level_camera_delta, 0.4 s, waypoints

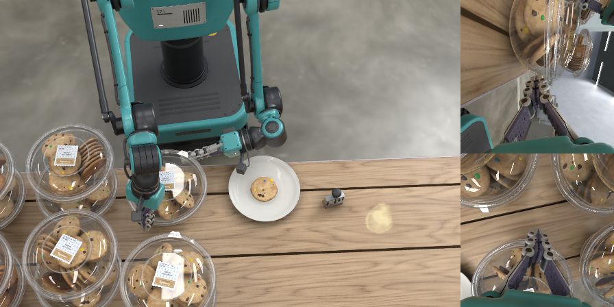R -213 1345 499, -10 97 -24, -93 -1 37, 0. L -116 1376 709, -95 23 -19, -18 -95 -27, 0. Camera 1435, 0 89 47, 100 0 0

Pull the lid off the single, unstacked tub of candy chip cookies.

R508501508503500499501 L496496492519497493500
